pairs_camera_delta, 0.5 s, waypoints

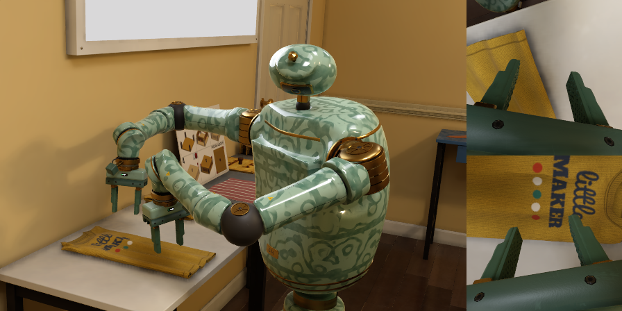R -313 155 1708, -7 98 17, -99 -9 11, 55. L -164 225 1497, 2 94 35, -81 23 -55, 55. Base. Camera 685, 4 -97 -23

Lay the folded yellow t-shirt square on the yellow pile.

R: position x=+62 y=+1 z=+29 rotation rx=-5.0 ry=+13.9 rz=+3.9 grip=+3 | L: position x=-13 y=-2 z=-2 rotation rx=-0.4 ry=+5.1 rz=+2.6 grip=+3 | base forward=+0 left=+0 turn_left=+0.0
